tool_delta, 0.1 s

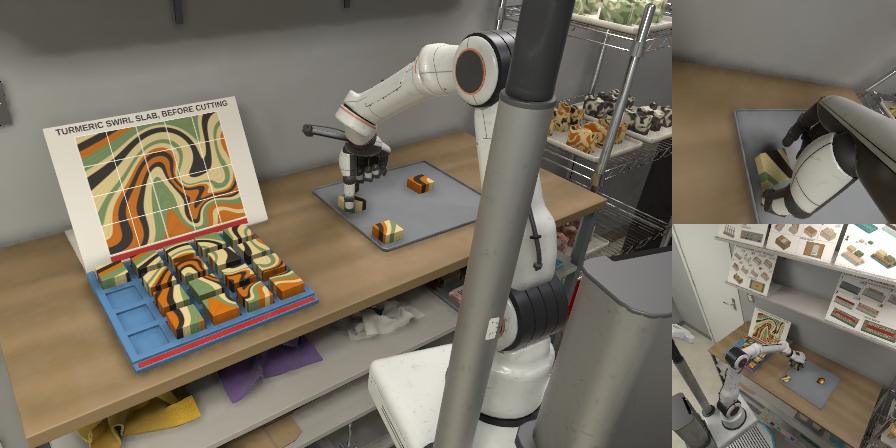R 68 680 1270, -1 100 -1, 18 1 98, 51, tips 21 17 177, 21 116 179, 9 62 105, -14 57 93, -31 55 84. Base. Camera 724, 2 52 86, 100 -4 0

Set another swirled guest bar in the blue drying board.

R500500512500500500494t500503500i500496500m500500500r500500499l500500500 B500500500
